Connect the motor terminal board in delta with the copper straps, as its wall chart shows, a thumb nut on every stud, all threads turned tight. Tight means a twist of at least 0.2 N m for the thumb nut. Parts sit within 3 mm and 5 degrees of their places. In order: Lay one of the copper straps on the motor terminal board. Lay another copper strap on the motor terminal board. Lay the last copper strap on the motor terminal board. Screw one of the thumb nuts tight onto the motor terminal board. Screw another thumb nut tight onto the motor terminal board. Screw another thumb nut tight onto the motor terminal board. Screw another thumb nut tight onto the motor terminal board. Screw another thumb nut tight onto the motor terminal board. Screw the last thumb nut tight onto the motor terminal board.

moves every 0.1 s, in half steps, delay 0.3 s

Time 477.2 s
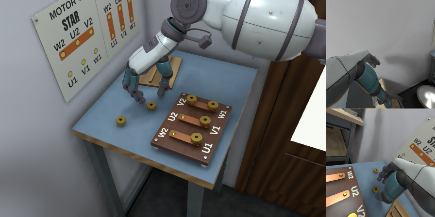C546 R489630385500600500403500474035t521530653i534585654m509586654e615579351 L429562269500600500591500457119t521513652i530370654m506370654e505569177

hold
hold
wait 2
R500512500
R500524500
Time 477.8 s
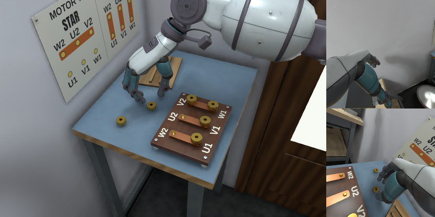C546 R489630385500600500403500474035t521530653i534585654m509586654e615579351 L429562269500600500591500457119t521513652i530370654m506370654e505569177

R500536500
R500536500
R500530500
R500522500t500501500m500499500
R500512500t500505500i500496500m500495500
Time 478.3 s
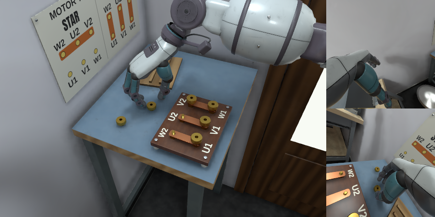C546 R489636385500600500403500474035t521530653i534585654m509586654e615580349 L429562269500600500591500457119t521513652i530370654m506370654e505569177

R500508500t500508500i500493500m500492500
Rt500510500i500490500m500490500
R500502500t501500500i500501500m500499500
Rt501504499i499500500m500499499
